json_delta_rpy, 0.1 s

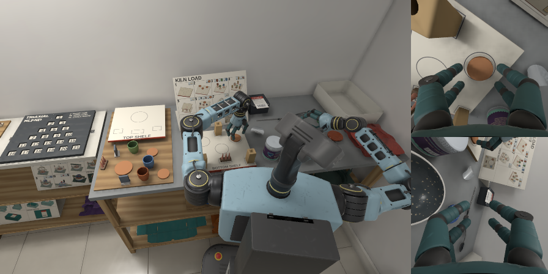R 563 -231 185, 57 65 -50, 33 37 87, 32, tips 18 -24 131, 19 24 131, -19 25 131, -19 -24 131. L 566 94 58, 0 0 -100, 71 -70 0, 56, tips 19 36 131, 19 -36 131, -19 -37 131, -19 36 131. Base. Camera -321 182 918, 70 6 -72, 11 -99 2

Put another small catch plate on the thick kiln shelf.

{"right": {"position": {"x": 0.2, "y": -0.4, "z": -0.2}}, "left": {"position": {"x": -11.0, "y": 13.8, "z": 17.1}, "rotation": {"roll": 0.0, "pitch": 0.0, "yaw": 1.8}, "grip": 0.52, "thumb": {"thumb_x": 0.0, "thumb_y": 1.0, "thumb_z": 0.0}, "middle": {"middle_x": 0.0, "middle_y": -1.1, "middle_z": 0.0}}}
